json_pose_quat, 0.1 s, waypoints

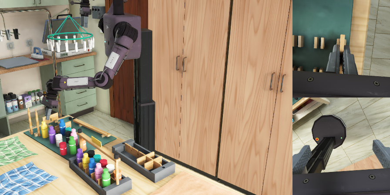R 223 -285 565, 12 6 -99, 2 -100 -6, 110. L 561 68 59, 30 15 -94, 44 -90 0, 5. Base. Camera 636 1920 827, -35 -87 -34, -93 37 0
{"right": {"position": [0.223, -0.285, 0.565], "rotation": [0.031, -0.998, -0.006, -0.060], "gripper": 0.110}, "left": {"position": [0.561, 0.068, 0.059], "rotation": [0.038, -0.960, -0.221, -0.167], "gripper": 0.005}, "base": [0.000, 0.000, 0.000]}

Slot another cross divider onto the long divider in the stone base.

{"left": {"position": [0.555, 0.078, 0.117], "gripper": 0.000}}
